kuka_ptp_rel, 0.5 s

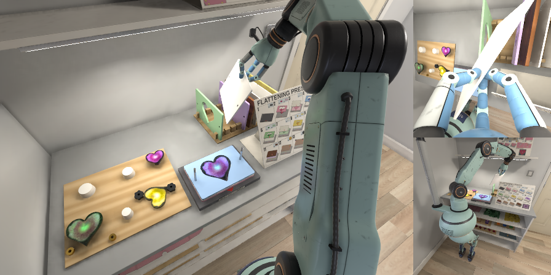R joints 36 32 63 34 78 73, 569 -253 1199, 35 35 -87, -33 -82 -47, 0, tips 0 -10 146, 4 5 145, -6 5 144. Torso joints 308. Base. Head -27 46. Camera 42 173 1561, 62 -31 -72, -45 -89 0

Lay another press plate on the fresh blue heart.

PTP_REL {A1 0.00, A2 0.05, A3 -0.06, A4 0.00, A5 0.02, A6 0.01}
GRIP(27.2)
SET_base({forward -51.8, left 71.1, turn_left 0.10})
